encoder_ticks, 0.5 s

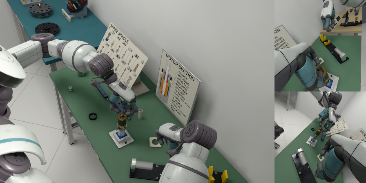R joints 75 55 -27 107 101 -93 -46, 639 -286 218, 0 1 -100, 4 100 1, 12, tips 24 35 133, 26 81 135, 9 55 93. L joints 96 44 -66 125 68 -67 37, 592 -23 191, -14 -17 -97, -72 70 -2, 14, tips 24 -34 133, 26 -82 135, 9 -54 92. Torso joints 390. Base. Camera 162 -707 1143, 42 57 -70, 84 -54 7
2901,2675,1738,3264,3194,993,1522,12,24,35,133,26,81,135,9,55,93,3143,2546,1295,3476,2821,1287,2474,14,24,-34,133,26,-82,135,9,-54,92,390,0,0,2048

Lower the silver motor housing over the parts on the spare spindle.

2901,2676,1738,3264,3195,993,1522,13,24,34,133,26,81,135,9,55,92,3163,2542,1309,3477,2844,1269,2479,13,24,-34,133,26,-82,135,9,-54,93,390,0,0,2048
